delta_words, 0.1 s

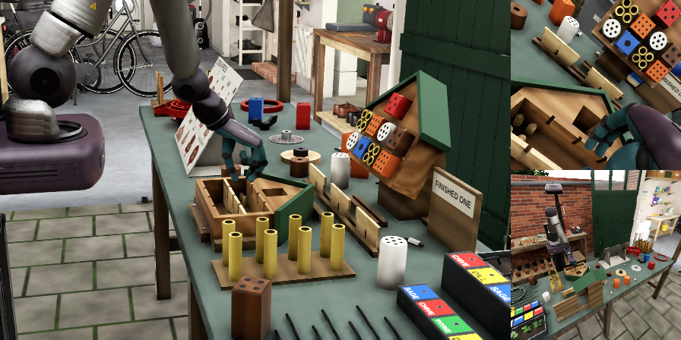R -20 444 1331, 1 100 -1, 96 0 28, 18, tips 15 30 124, 24 63 125, 6 64 125, -10 41 64, -21 38 58. Base. Camera 561, 1 31 95, 100 -2 0

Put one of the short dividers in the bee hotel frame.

R right 66 up 8 near 30 cw 1 tipright 2t500500500i500501500m500500500r500500502l500501501 B500500500
